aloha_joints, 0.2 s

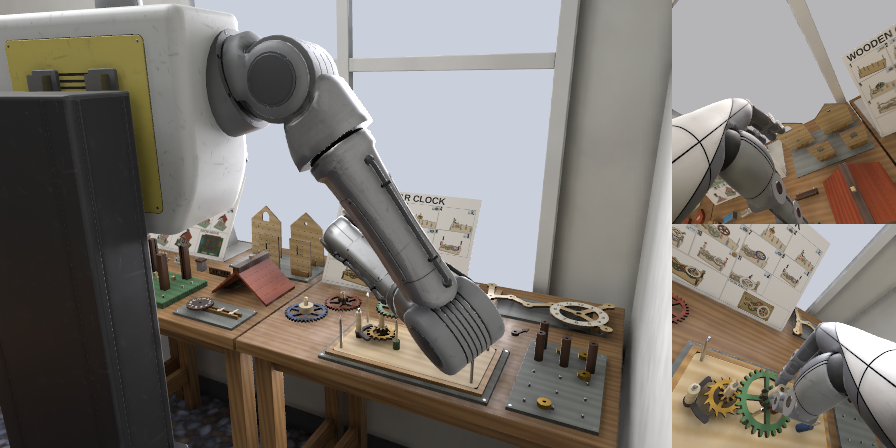R joints -4 38 -35 128 -8 -88 71, 449 -302 140, 1 0 -100, 90 -44 1, 1, tips 16 37 134, 19 61 136, 7 48 68, -11 47 60. L joints 80 66 -88 123 47 -65 87, 649 202 370, 0 0 -100, -100 0 0, 104, tips 9 10 133, 25 -112 135, 6 -113 135, -11 -113 131. Torso joints 910. Base. Camera -565 -525 607, 90 32 -29, 33 -94 -2
[1.388, 1.157, -1.539, 2.140, 0.817, -1.143, 1.526, 1.00, 0.009, 0.010, 0.133, 0.025, -0.112, 0.135, 0.006, -0.113, 0.135, -0.011, -0.113, 0.131, -0.068, 0.661, -0.611, 2.242, -0.136, -1.527, 1.236, 0.01, 0.016, 0.037, 0.134, 0.019, 0.061, 0.136, 0.007, 0.048, 0.068, -0.011, 0.047, 0.060, 0.910, 0.000, 0.000, 0.000]

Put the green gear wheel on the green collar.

[1.387, 1.155, -1.539, 2.138, 0.815, -1.142, 1.525, 1.00, 0.009, 0.010, 0.133, 0.025, -0.112, 0.135, 0.006, -0.113, 0.135, -0.011, -0.113, 0.131, -0.080, 0.646, -0.627, 2.225, -0.169, -1.552, 1.273, 0.00, 0.018, 0.054, 0.128, 0.020, 0.044, 0.129, 0.007, 0.048, 0.068, -0.011, 0.046, 0.060, 0.911, 0.000, 0.000, 0.000]
